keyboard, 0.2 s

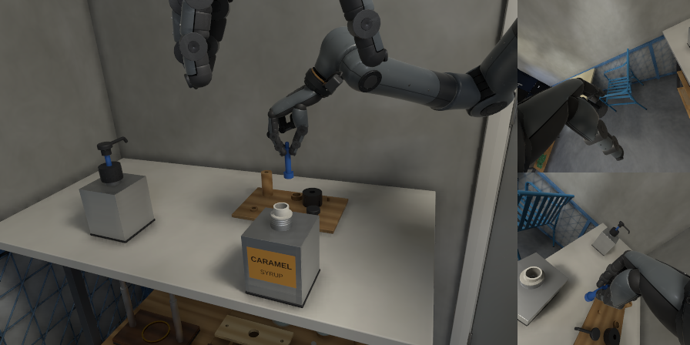R 43 276 771, -3 100 1, -95 -3 32, 2, tips 17 37 123, 24 55 124, 6 56 124, -14 43 57. L 18 31 275, 0 100 0, 99 0 12, 96, tips 17 13 122, 29 -106 123, 6 -107 125, -18 -107 121. Base. Camera 1322, -3 39 92, 100 6 0

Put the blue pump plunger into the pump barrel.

R> a7 r14 s45 x2
